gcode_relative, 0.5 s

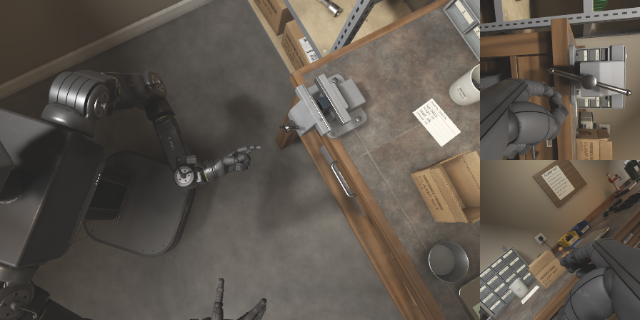R 529 -81 182, 13 99 -8, 99 -12 10, 81, tips 13 -10 103, 18 89 104, 3 90 105, -11 90 102, -24 88 86. L 464 230 14, 87 0 49, -24 -87 43, 0, tips 28 -66 80, 24 -92 102, 4 -33 54, -8 -32 50, -19 -32 46. Camera 478 67 936, -5 17 -98, 95 30 0

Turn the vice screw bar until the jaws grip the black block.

T1 G91 G1 X0.1 Y-0.6 Z-0.1
T2 G91 G1 X2.8 Y-0.5 Z-8.9 A-0.9 B1.0 C4.6 S0.0
